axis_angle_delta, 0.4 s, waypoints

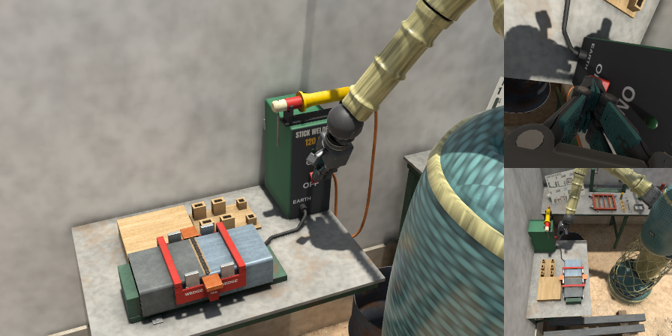R 712 -504 164, 37 -19 -91, 82 -40 42, 0. Base. Camera -63 582 1049, 58 -61 -55, -73 -69 -1

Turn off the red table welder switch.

position: -4.4 2.2 6.0; rotation: 0.44 -0.38 -0.82 0.3; gripper: 4.3
base: 0.0 0.0 0.0
